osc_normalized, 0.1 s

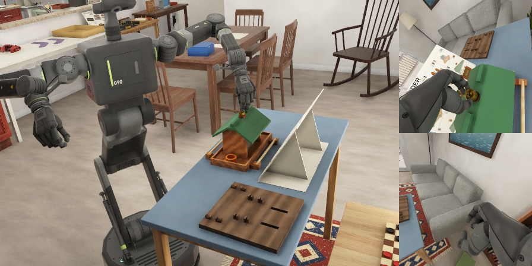R 428 -347 341, 22 35 -91, 92 -38 8, 11, tips 18 29 107, 18 65 108, 7 44 74, -10 40 66, -21 39 60. L 313 420 220, -1 0 -100, -96 28 1, 17, tips 15 -31 125, 24 -64 126, 6 -62 125, -10 -40 66, -21 -39 60. Base. Camera 1542 -494 860, -78 44 -44, 52 85 -8

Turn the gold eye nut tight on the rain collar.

[0.000, 0.000, 0.000, 0.000, 0.000, 0.000, 0.76, 0.000, 0.000, 0.000, 0.000, 0.000, 0.000, 0.000, 0.000, 0.000, 0.000, 0.000, 0.000, 0.000, 0.000, 0.000, 0.004, 0.004, -0.001, -0.002, 0.007, -0.196, 0.68, 0.000, 0.000, 0.000, 0.002, 0.007, -0.004, 0.000, 0.000, 0.000, 0.000, 0.000, 0.000, 0.000, 0.000, 0.000, 0.000, 0.000, 0.000]
